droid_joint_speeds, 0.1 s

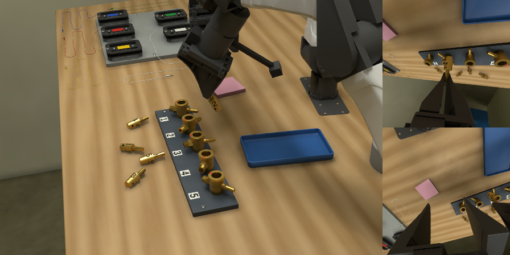R joints 4 -2 97 85 90 5, 276 -280 964, 0 1 -100, 3 100 1, 75. L joints 59 39 57 56 106 40, 345 -139 912, 47 -25 -85, 30 95 -12, 7. Camera 406 805 1398, -2 -86 -51, -100 6 -6

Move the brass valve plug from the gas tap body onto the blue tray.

[0.00, 0.00, 0.00, 0.00, 0.00, 0.00, 0.00, -0.01, 0.00, -0.18, 0.62, -0.33, 0.46, 1.00]
